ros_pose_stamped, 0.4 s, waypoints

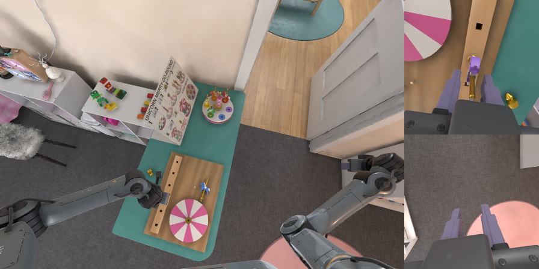R 279 -660 234, 13 -22 -97, -29 -94 18, 30. L 244 185 107, 0 0 -100, 35 94 0, 34. Base. Head -6 69. Camera 216 -5 960, 36 -4 -93, -10 -100 0
right_pose: {position: {x: 0.2789, y: -0.6604, z: 0.2338}, orientation: {x: 0.981, y: -0.139, z: 0.083, w: 0.103}}
right_gripper: {position: 0.0302}
left_pose: {position: {x: 0.2440, y: 0.1852, z: 0.1071}, orientation: {x: 0.179, y: 0.984, z: 0.001, w: 0.001}}
left_gripper: {position: 0.0335}
base: {forward: 0.0000, left: 0.0000, turn_left: 0.000}
head: {pan: -0.098, tilt: 1.200}

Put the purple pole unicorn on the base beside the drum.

right_pose: {position: {x: 0.2790, y: -0.6603, z: 0.2335}, orientation: {x: 0.982, y: -0.139, z: 0.083, w: 0.102}}
left_pose: {position: {x: 0.2441, y: 0.1859, z: 0.0918}, orientation: {x: 0.179, y: 0.984, z: -0.001, w: -0.001}}
base: {forward: 0.0000, left: 0.0000, turn_left: -0.001}
head: {pan: -0.088, tilt: 1.200}
